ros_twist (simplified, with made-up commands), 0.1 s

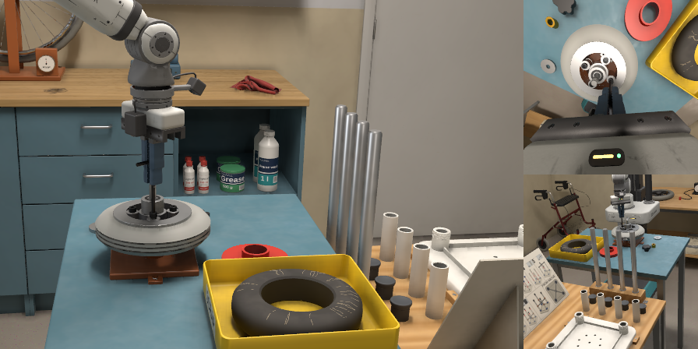R 546 201 169, 0 0 -100, 58 -81 0, 5. Base. Camera 511 -932 534, 18 94 -30, 98 -18 4

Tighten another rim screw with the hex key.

twist: {linear: {x: 0.000, y: 0.000, z: 0.005}, angular: {x: -0.01, y: -0.03, z: 1.95}}
gripper: {position: 0.000}
cmd_vel: {linear: {x: 0.000, y: 0.000}, angular: {z: 0.00}}
